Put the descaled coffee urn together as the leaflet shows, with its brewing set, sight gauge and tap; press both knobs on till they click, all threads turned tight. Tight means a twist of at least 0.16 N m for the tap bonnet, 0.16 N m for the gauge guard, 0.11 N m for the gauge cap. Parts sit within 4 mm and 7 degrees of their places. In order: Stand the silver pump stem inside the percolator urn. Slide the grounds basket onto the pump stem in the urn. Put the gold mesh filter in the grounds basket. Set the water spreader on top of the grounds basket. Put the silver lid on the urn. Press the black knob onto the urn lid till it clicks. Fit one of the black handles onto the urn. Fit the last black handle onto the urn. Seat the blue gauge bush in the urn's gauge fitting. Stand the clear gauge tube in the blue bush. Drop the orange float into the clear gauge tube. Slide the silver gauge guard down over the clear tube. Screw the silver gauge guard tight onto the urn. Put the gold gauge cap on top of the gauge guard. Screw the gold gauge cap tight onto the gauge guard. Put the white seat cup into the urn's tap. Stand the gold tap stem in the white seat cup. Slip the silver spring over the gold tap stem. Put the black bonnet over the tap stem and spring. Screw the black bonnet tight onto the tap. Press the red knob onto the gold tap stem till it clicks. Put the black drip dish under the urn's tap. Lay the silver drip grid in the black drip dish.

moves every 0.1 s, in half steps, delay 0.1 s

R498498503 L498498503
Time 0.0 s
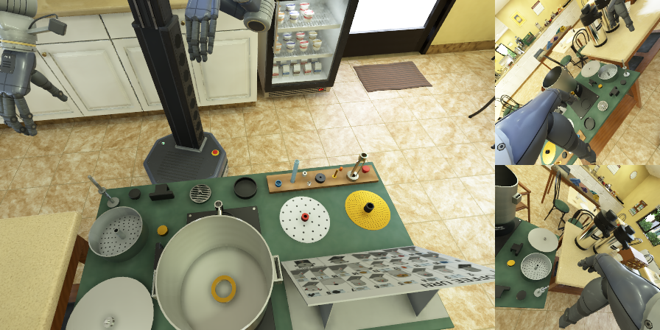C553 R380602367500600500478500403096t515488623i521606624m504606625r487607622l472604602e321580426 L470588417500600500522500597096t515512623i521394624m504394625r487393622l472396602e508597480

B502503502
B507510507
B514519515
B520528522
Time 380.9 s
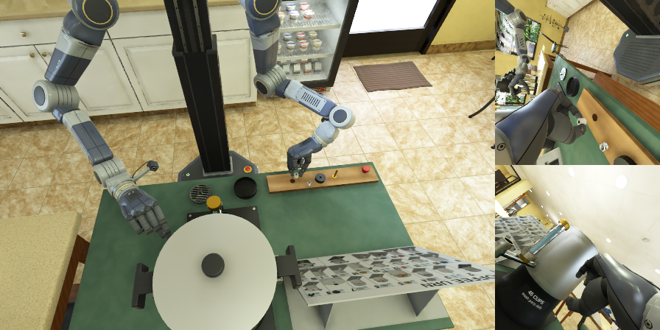C553 R448653312548561437553423466027t515518624i515576625m506543574r490540566l478539560e357622406 L537682376497589454600500492003t515466624i516441626m506456566r490459559l478460553e513642448

L419458449500488500500
L419456449500488500500
L421456449500488500500
L419456449498490500500
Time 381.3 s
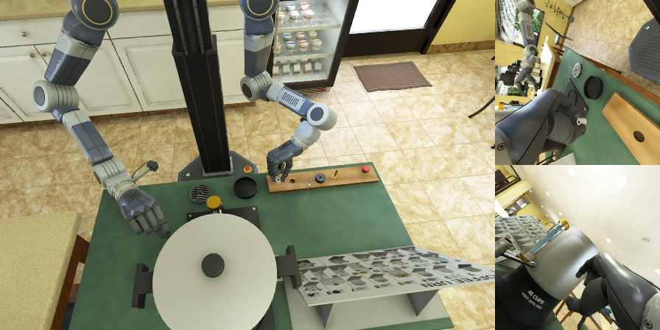C553 R447653312548561437553423466027t515518624i515576625m506543574r490540566l478539560e357622406 L519672365501589455600499501003t515466624i516441626m506456566r490459559l478460553e507643446

L419456449498490502500
L419456447498488502500
L419456447498488500500
L421456449498490500500
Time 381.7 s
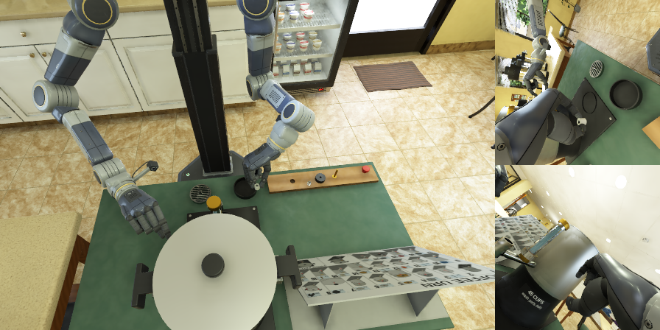C553 R447653312548561437553423466027t515518624i515576625m506543574r490540566l478539560e357622406 L502663353505589455600499510003t515466624i516441626m506456566r490459559l478460553e516642444

L425458452498490502500
L432464457498490502500
L440470461498492502500
L453480469498494502500
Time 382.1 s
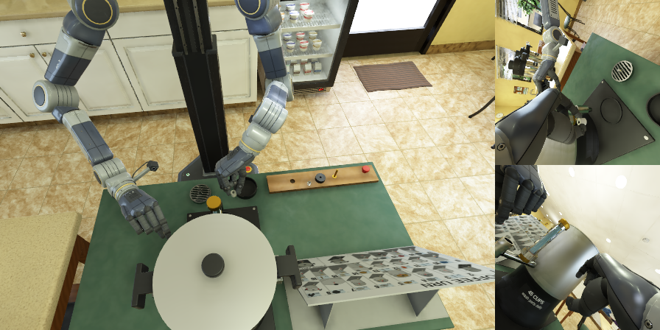C553 R448653312548561437553423466027t515518624i515576625m506543574r490540566l478539560e357622406 L486654343509589456598499517003t515466624i516441626m506456566r490459559l478460553e530639431

L466490476498496500500
L479498486
L491502493498498502500t502494499r499499500
L498504498
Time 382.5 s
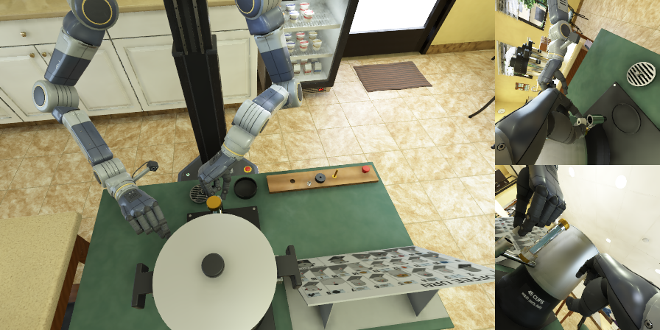C553 R447653312548561437553423466027t515518624i515576625m506543574r490540566l478539560e357622406 L479653338510589456598499520003t515466624i516441626m506456566r490459559l478460553e531637426

L500504502
L500504502
hold
L502500502
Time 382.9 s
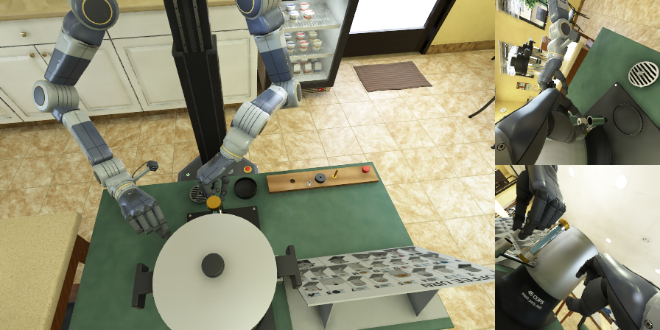C553 R447653313548561437553423466027t515518624i515576625m506543574r490540566l478539560e357622406 L478654338509589455598500521003t516466625i516441626m506456566r490458559l478460553e531637426

hold
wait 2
Lt499494498
hold
L502498504
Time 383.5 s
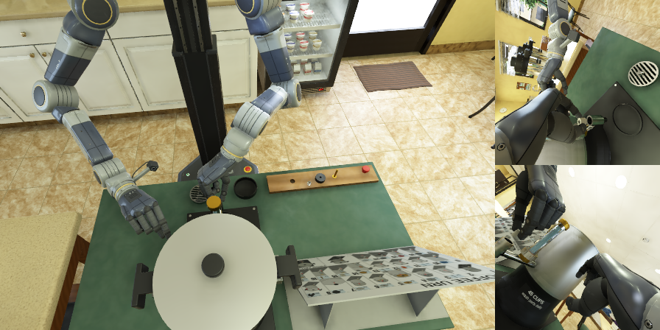C553 R447653312548561437553423466027t515518624i515576625m506543574r490540566l478539560e357622406 L479654338509589455598500520003t516466625i516441626m506456566r490458559l478460553e531637426

hold
hold
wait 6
L502506502
L502514502
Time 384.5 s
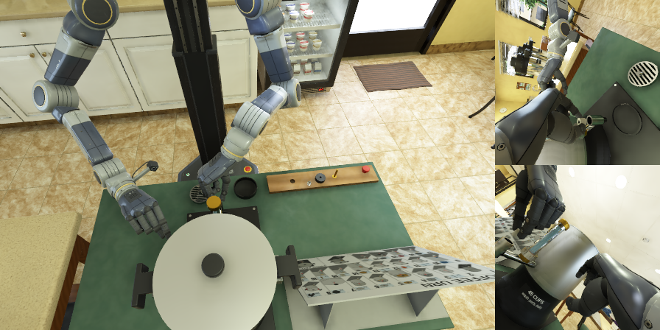C553 R447653312548561437553423466027t515518624i515576625m506543574r490540566l478539560e357622406 L479654338509589455598500520003t515466624i516441626m506456566r490458559l478460553e531637427

L502514502
L502512502
L500510502
L500506502
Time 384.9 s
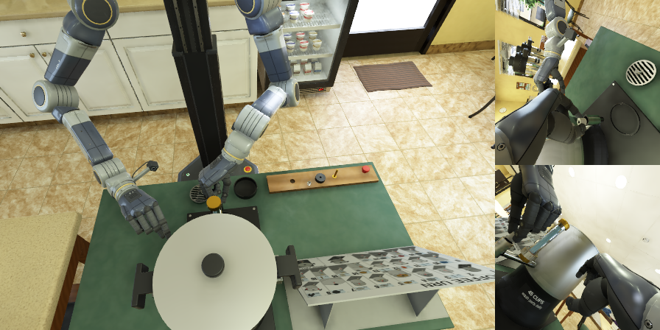C553 R447653312548561437553423466027t515518624i515576625m506543574r490540566l478539560e357622406 L479657338509589455598500520003t515466624i516441626m506456566r490458559l478460553e529638429

L500504502
hold
Lt502495499i501507498
hold
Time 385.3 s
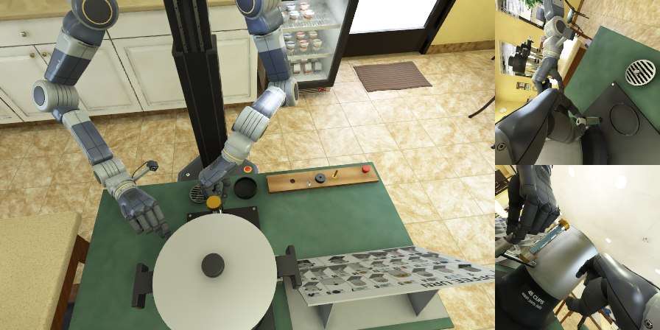C553 R447653313548561437553423466027t515518624i515576625m506543574r490540566l478539560e357622406 L479657338509589455598500520002t515466624i516441626m506456566r490458559l478460553e529638429

hold
hold
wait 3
Lt501496499i500505498
Lt500498500i500502500
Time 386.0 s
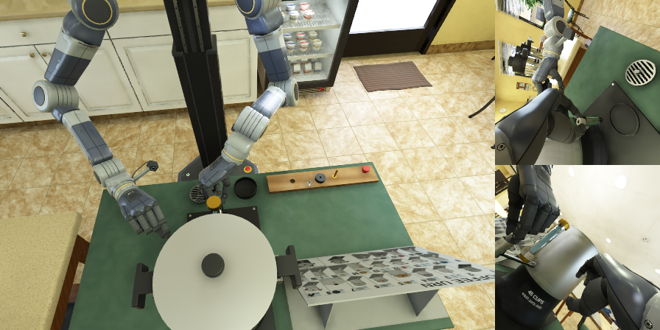C553 R447653313548561437553423466027t515518624i515576625m506543574r490540566l478539560e357622406 L479657338509589455598500520003t515466624i516441626m506456566r490458559l478460553e529638429

Lt500501500i500499500
Lt500502500i500498500
Lt500503500i500497500
Lt501504500i500496500
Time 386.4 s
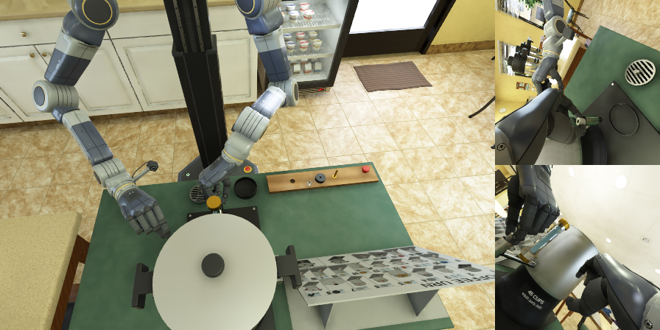C553 R447653312548561437553423466027t515518624i515576625m506543574r490540566l478539560e357622406 L479658338509589455598500520005t515468624i516439626m506456566r490458559l478460553e529638429

Lt500506500i499493500m500500502r500500502l500500502
Lm500499504r500501505
hold
Lm500499503r500501503l500500502
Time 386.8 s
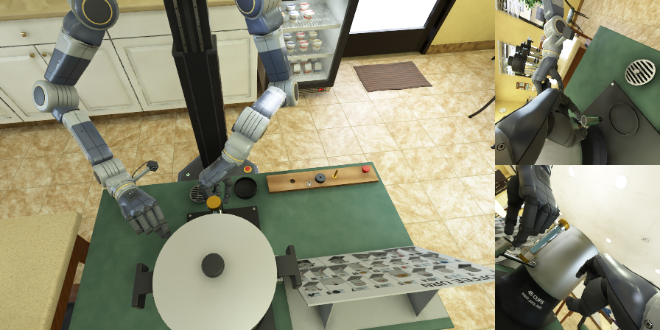C553 R447653312548561437553423466027t515518624i515576625m506543574r490540566l478539560e357622406 L479658338509589455598500520015t515474625i515432626m507456569r490459562l478460555e529638429

Lm500500502r500500502
Lm500500502r500500502
Lm500500502l501500502
hold
Lm500500502
Ll500501501
Lm500501501
L502498502
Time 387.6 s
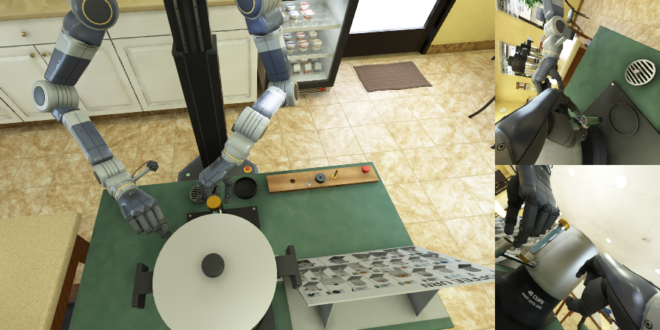C553 R447653312548561437553423466027t515518624i515576625m506543574r490540566l478539560e357622406 L479658338509589455598500520016t515474624i515431626m507456574r490460566l478460559e529638429

L504494502
L506490505t500496500i500505500
L515488510500498500500t501496499i501506499l501500500
L529488515500496500500t500497500i500504500
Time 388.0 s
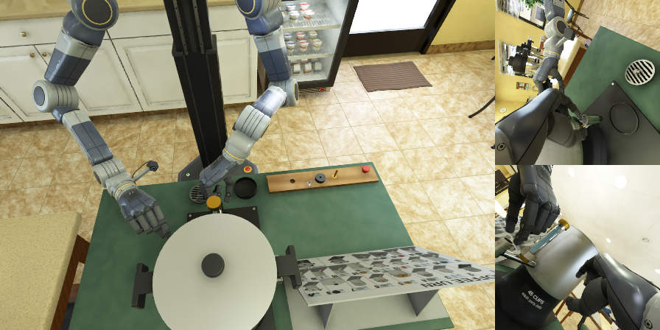C553 R447653312548561437553423466027t515518624i515576625m506543574r490540566l478539560e357622406 L480656339510589455598500521011t515472624i515435626m507456574r490460566l478461559e529639430

L546490523498494498500t500497500i500504499
L559490530498492498500t500495499i500506498m500500498r500500498l500500498
L574492538498490500500t500499500i500499500m499500501r500500501l500500501
L586498543496490500500i500497500r500500501
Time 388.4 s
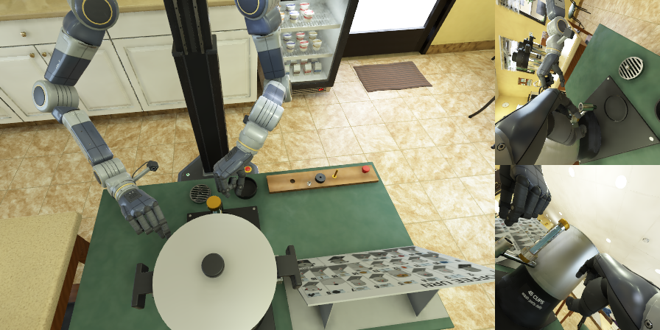C553 R447653312548561437553423466027t515518624i515576625m506543574r490540566l478539560e357622406 L493654345512588454596500527004t515468624i516440624m507457573r490460565l479461558e522641440

L596502546496488498500r500500501
L600504547498488496500i500499500
L599506549498488498500
L601510549498488498500
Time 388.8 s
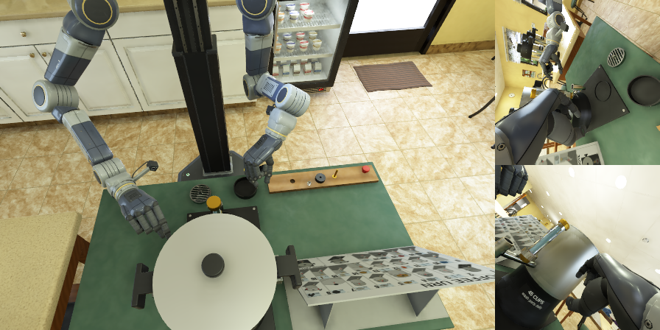C553 R447653313548561437553423466027t515518624i515576625m506543574r490540566l478539560e357622406 L514655355517586453594500535008t515469624i516437625m506456575r490460566l478461560e504643446

L601514549498486498500
L599520549498486498500
L598526547498488498500
L596530546498488496500
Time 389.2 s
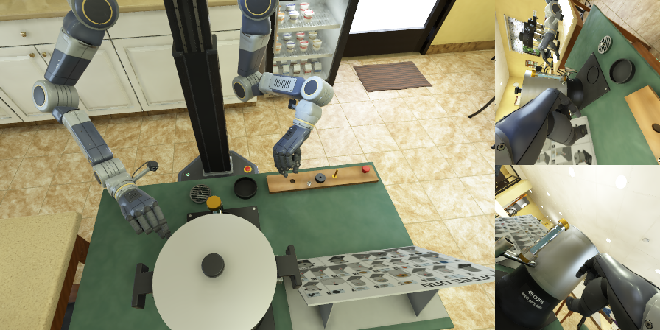C553 R447653312548561437553423466027t515518624i515576625m506543574r490540566l478539560e357622406 L533658364522585453590500543008t515469624i516437625m506456575r490460566l478461560e500642446

L596532546498488496500
L594534546496488498500
L592536544496486498500
L590538544498486498500
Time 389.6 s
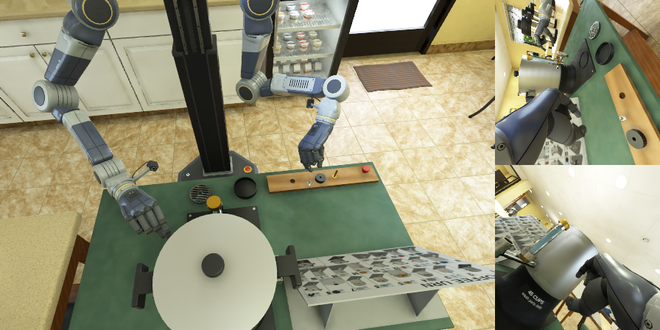C553 R447653312548561437553423466027t515518624i515576625m506543574r490540566l478539560e357622406 L557666374529583453585500552008t515469624i516437625m506456575r490460566l478461560e504643444

L582534541498488498500
L571532536498490498500
L557528528498492498500
L544526521498494498500
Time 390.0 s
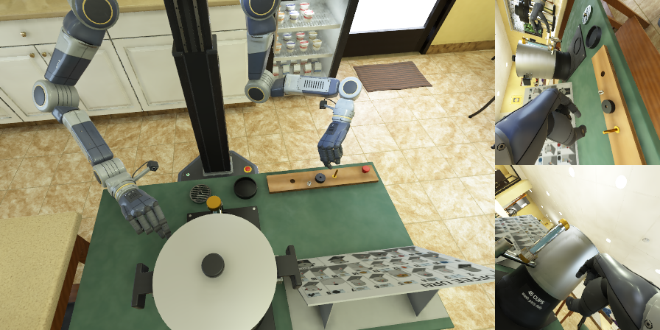C553 R448653313548561437553423466027t515518624i515576625m506543574r490540566l478539560e357622406 L572673381533583454581500558008t515469624i516437625m506456575r490460566l478461560e510643445

L529520515
L515514510500498498500e505500492
L508510505
L500506502
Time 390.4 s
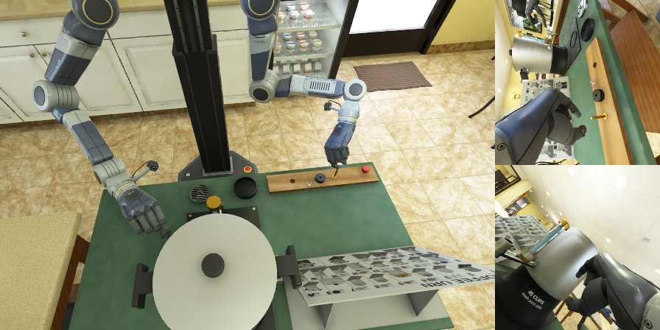C553 R448653313548561437553423466027t515518624i515576625m506543574r490540566l478539560e357622406 L578677384535582454580499560008t515469624i516437625m506456575r490460566l478461560e513643444

L500502502
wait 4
L498500502
hold
hold
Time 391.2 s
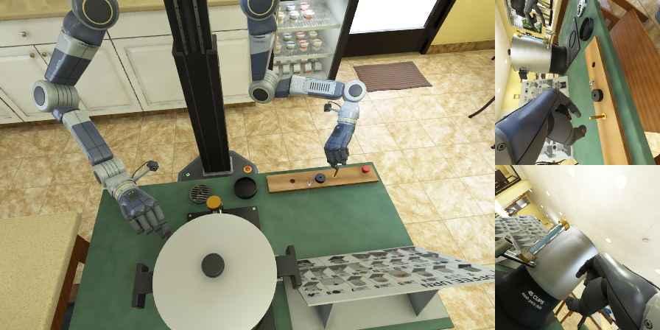C553 R448653312548561437553423466027t515518624i515576625m506543574r490540566l478539560e357622406 L578678384535582454580499560008t515469624i516437625m506456575r490460566l478461560e513643444

hold
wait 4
L498510502
L496522504500500502500
L496528504
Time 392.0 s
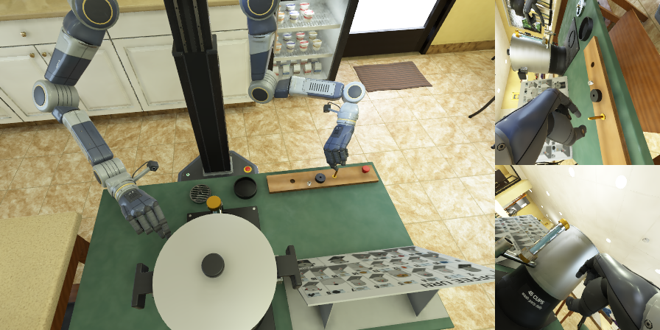C553 R448653312548561437553423466027t515518624i515576625m506543574r490540566l478539560e357622406 L577681384534582455580500560008t515469624i516437625m506456575r490460566l478461560e512643444

L496526504
L498524502
L498520502
L500510502
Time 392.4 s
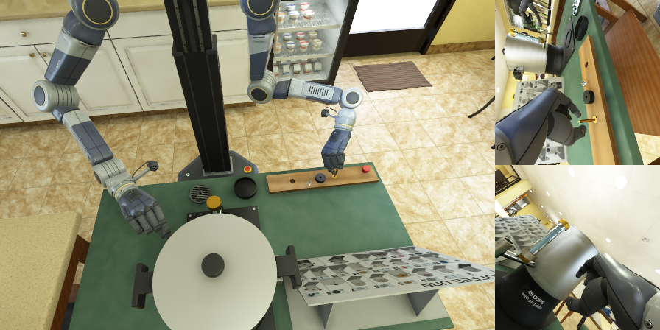C553 R448653312548561437553423466027t515518624i515576625m506543574r490540566l478539560e357622406 L577686384534582454580500560008t515469624i516437625m506456575r490460566l478461560e512643444

hold
L500500502
Lt500496500i500502500
Lt500495500i500503500
hold
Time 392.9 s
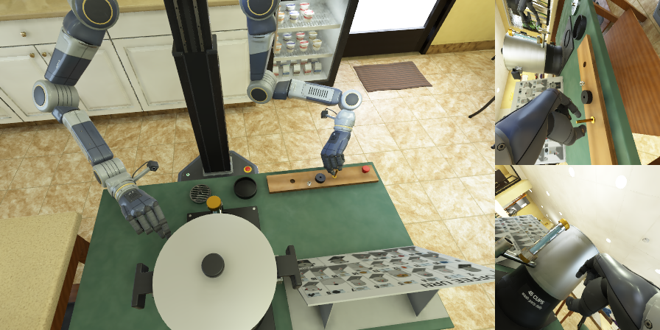C553 R448653312548561437553423466027t515518624i515576625m506543574r490540566l478539560e357622406 L577687384534582455580500560005t515467624i516438625m506456575r490460566l478461560e512643444

Lt500496500i500503500
Lt500496500i500503500
Lt500496500i500503500
Lt500496500i500504500
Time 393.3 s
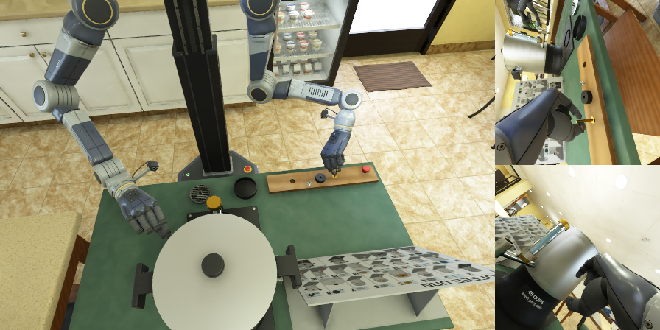C553 R448653312548561437553423466027t515518624i515576625m506543574r490540566l478539560e357622406 L577687384534582455580500560000t515462624i516442625m506456575r490460566l478461560e511643444

Lt500496500i500504500
Lt500499500i500501500
Lt501495498i501504498m500500498r500500498l500500498
Lt501494498i501505498m501500497r500500497
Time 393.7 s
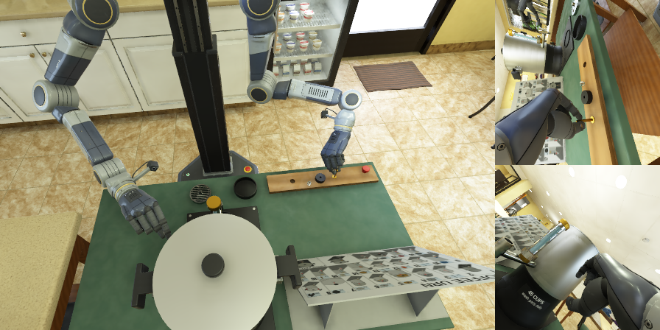C553 R448653313548561437553423466027t515518624i515576625m506543574r490540566l478539560e357622406 L577687384534582454580500560000t515461625i516443626m506456575r490460566l478461560e511643444

Lt500492497i501507498r500500497l501500497
Lm500500497r500500497
Lm500500497r500500497l501499498
Lm500500497r500500497l500500498
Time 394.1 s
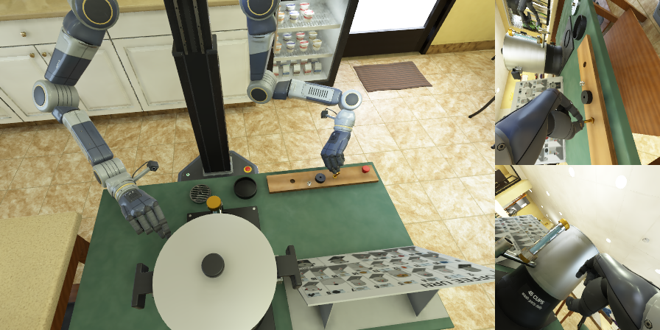C553 R448653312548561437553423466027t515518624i515576625m506543574r490540566l478539560e357622406 L577687384534582455580500560000t515457623i516446625m506456570r490460562l479460556e511643444

Lt501495499i501505499m500500497r500500497l500500498
Lt500500501i500502501m500500505r500500505l500501504
Li500503501
L500498502t500499500
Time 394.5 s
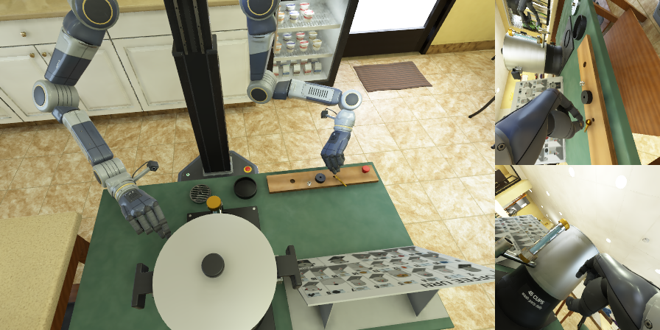C553 R448653312548561437553423466027t515518624i515576625m506543574r490540566l478539560e357622406 L577687384534582455580500560000t515459625i516446626m506457573r490460565l479461558e511643444

L498492502498500500500t501492498i501508497m500500499r500499500l501500500
L498490500t501492498i501506498m500500497r500500497l501500497
Lt501494499i501503499m500500497r500500497
Lt501497499i500501500m500500499r500500499l500500499
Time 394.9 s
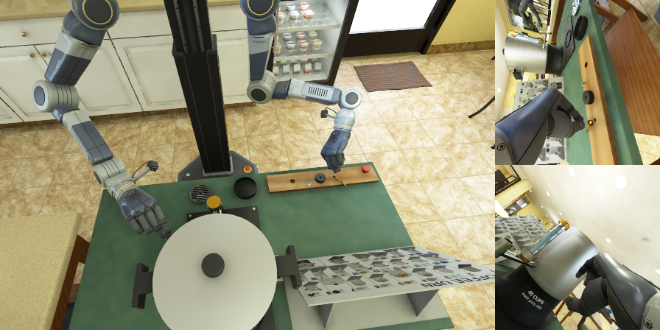C553 R448653313548561437553423466027t515518624i515576625m506543574r490540566l478539560e357622406 L576685384534582454580500560000t515460625i517449625m506456571r490460563l479461557e511643444

Lt500498499i500499500m500500501r500500501l500500501
Lt500496498i500501499m500500502r500500502l500500502
Lt501494498i501504499m500500501r500500501l500500501
Lt500497499i501500500
Lt500496499
Lt501494498i500502499
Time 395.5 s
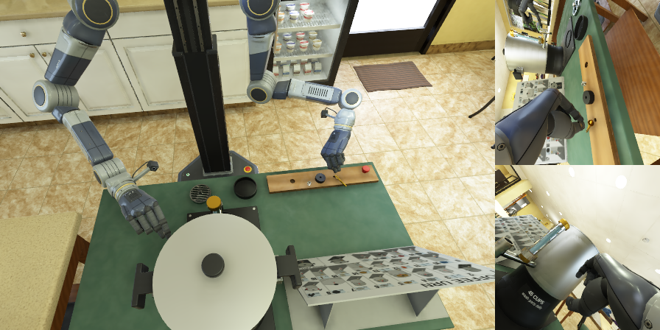C553 R448653312548561437553423466027t515518624i515576625m506543574r490540566l478539560e357622406 L577685384534582454580500560000t514460625i517450625m506456572r490460565l479461558e511643444

Lt501496499i500501500
Lt500497499i499499500
Lm500500501r500500501
Lt500494498i500502499m499500500r500499500
Lt500496499i501500500
Lt501497499i500499500r499500500
Lt501498499i500498500m500500501r500500501l500500501
hold
Lt501496499i500499500r500500501
hold
Lr500500499
Lr500500499
Lt501497499
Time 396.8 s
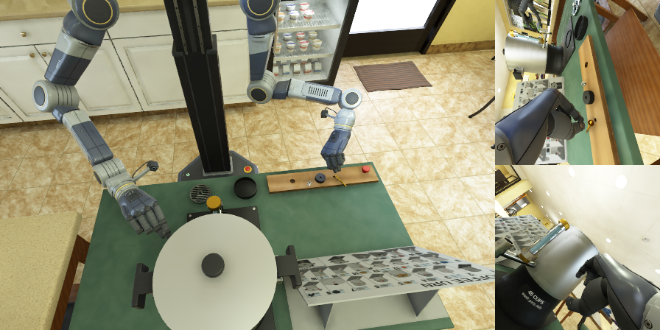C553 R448653312548561437553423466027t515518624i515576625m506543574r490540566l478539560e357622406 L577685384534582454580500560000t514461625i518450625m506456574r490460566l478461559e511643444

Li500498500
Lt500497499r500500501
Lt500496499i500499500
hold
hold
Lt501497499i500498500
hold
hold
hold
Lt501496499i500499500r500500499
hold
Lt500496499
hold
hold
Li500498500
hold
hold
hold
Lt500497499
hold
hold
hold
hold
Ll501500499
Lm501500499
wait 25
Lt500502500i499490502
Lt500517503i497471504m500500501
Lt499534502i498458502r500500501
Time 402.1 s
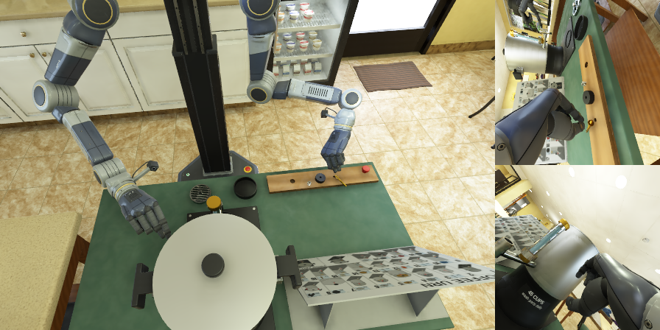C553 R448653312548561437553423466027t515518624i515576625m506543574r490540566l478539560e357622406 L577685384534582454580500560000t514463625i518447626m507456573r490460565l479461558e511643444

Lt501546497i499453496l500500501
Lt501535496
Lt501520495i500483495
Lt500507498
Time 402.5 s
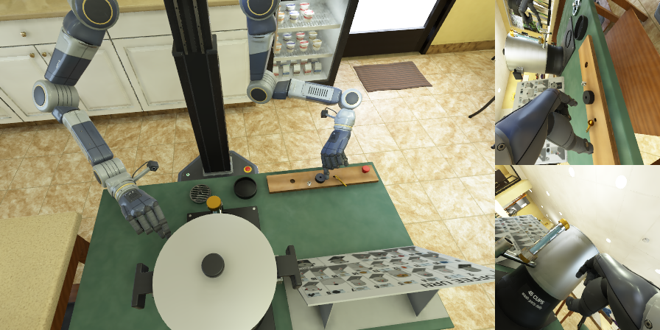C553 R448653312548561437553423466027t515518624i515576625m506543574r490540566l478539560e357622406 L577685384534582454580500560062t515506625i516401626m507456574r490460566l479461559e511643444

Li499495498
hold
Lt500494502i499504501
L500500500502500502500t501485502i500512501
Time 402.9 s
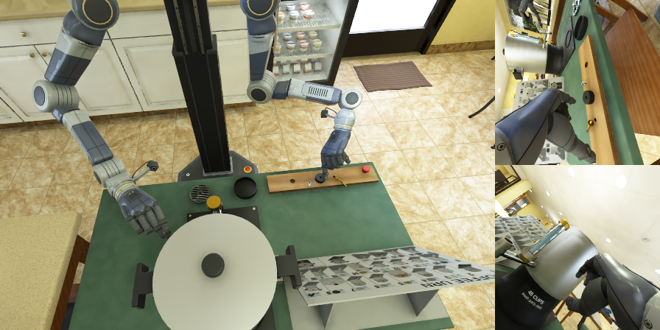C553 R448653312548561437553423466027t515518624i515576625m506543574r490540566l478539560e357622406 L577685384534582454580500560071t515513623i515398625m507456574r490460566l479461559e511643444

L502500498506500505500t501484500
L505498494509500507500i500507498
L507498493513498509500t500493494i500507489
L509500489519498514500t500490488i500511483
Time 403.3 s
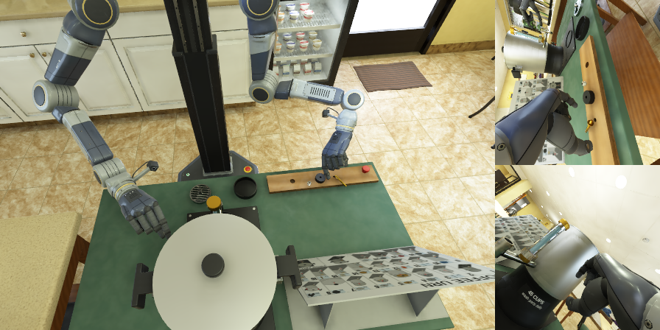C553 R448653313548561437553423466027t515518624i515576625m506543574r490540566l478539560e357622406 L577686383531586459580500560047t516496623i515411625m507456574r490460566l479461559e516642444

L511500487522498516500t500490484i501510484
L514500485524498519500t501490488i502510492
L514502483526498521500t501489494i502510498
L514502483526498521500t501490498i501512500
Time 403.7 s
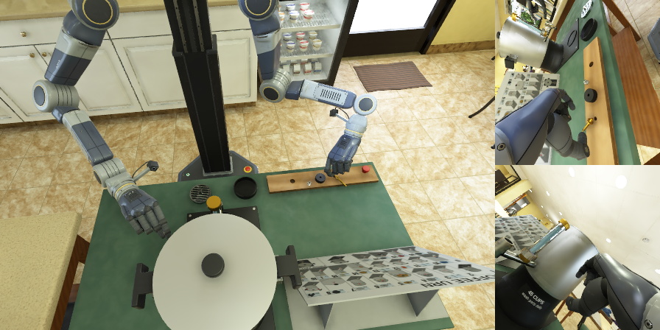C553 R448653312548561437553423466027t515518624i515576625m506543574r490540566l478539560e357622406 L579686381521594472579500561029t516484608i516424608m507456574r490460566l479461559e525641443

L514500483526498521500t501490499i500505500
L514500483526498521500i501505500
L514502483524498521500t500495500i500503500
L512506485522498518500t499503500i500502499
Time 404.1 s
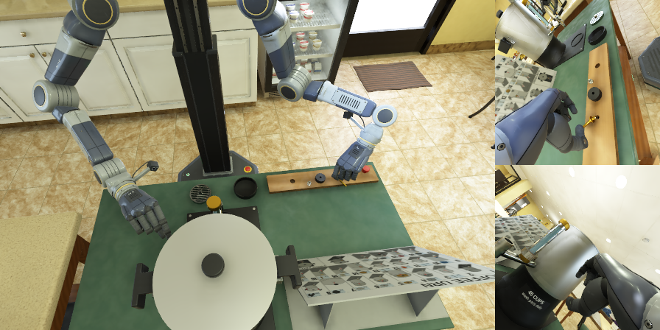C553 R448653312548561437553423466027t515518624i515576625m506543574r490540566l478539560e357622406 L582687378506600493578500563012t517472606i517434608m507456574r490460566l479461559e540635438

L509508489519500514500t500502499i501505498m500500499r500500498l500500499
L509508491515500512500t500498500i500501500m499500501r500500501l500500501
L507508495511498509500r500500501
L502508496t501500500i500500501m500500501r500500501l500500501
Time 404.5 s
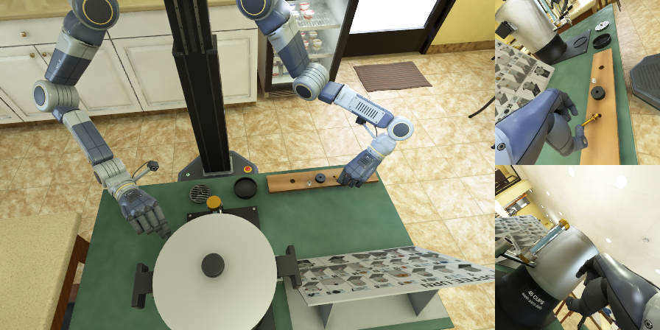C553 R448653312548561437553423466027t515518624i515576625m506543574r490540566l478539560e357622406 L584689375493599508578500563009t517472606i518439607m506456573r490460565l479461559e551627430

L498506500502500500500t501499499i501503499m500500498r500500498l500500498
L498502502i500501500m501500500r500500499l500500499
L500500502500500500500t500498500i500499500m500500501r500500501
Li499498501r500500501
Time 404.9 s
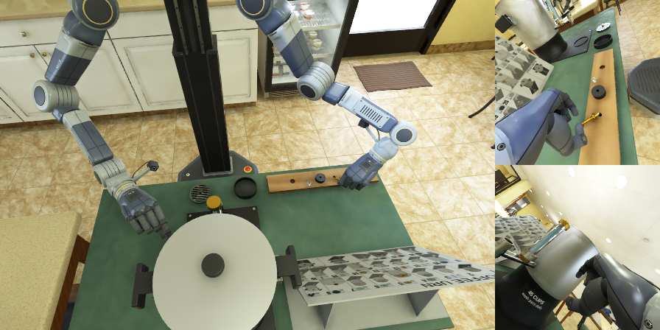C553 R448653313548561437553423466027t515518624i515576625m506543574r490540566l478539560e357622406 L584691375491599511577500563006t518469606i518439607m507457573r490460565l478461559e553625428

hold
hold
L498498502
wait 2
L498510502498500502500
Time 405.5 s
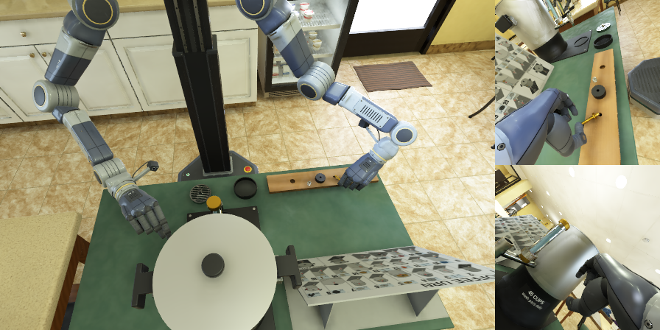C553 R448653312548561437553423466027t515518624i515576625m506543574r490540566l478539560e357622406 L584691375491599511577500564006t518468606i518438608m506456575r490460566l478461559e553625428

L496520504495500506500
L498522504495500506500
L498520502496500504500
L498516502
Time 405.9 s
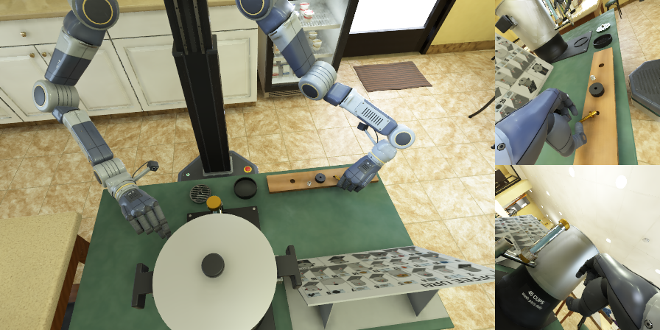C553 R448653312548561437553423466027t515518624i515576625m506543574r490540566l478539560e357622406 L584696375487599508577505564006t518468606i518438608m506456575r490460566l478461559e554624426

L498512502
L500508502
L500506502
hold
